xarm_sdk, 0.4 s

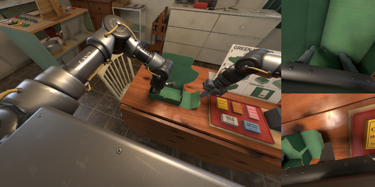R 579 -236 810, 0 19 -98, 0 -98 -19, 0. L 570 56 786, 53 2 -85, -85 -4 -53, 78. Base. Head 20 55. Camera 115 24 1318, 55 20 -81, 34 -94 0
right.set_servo_cartesian([579.4, -236.3, 810.0, -169.0, 0.0, -0.2])
right.set_gripper_position(0)
left.set_servo_cartesian([570.2, 56.1, 786.1, -148.2, 0.1, -87.5])
left.set_gripper_position(600)
base.move(0.0, 0.0, 0.0)
head.move(20.1, 54.5)

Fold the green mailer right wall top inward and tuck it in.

right.set_servo_cartesian([581.0, -260.1, 787.2, -164.5, 0.1, -0.1])
left.set_servo_cartesian([571.2, 56.3, 772.9, -147.9, 0.0, -87.4])
left.set_gripper_position(626)
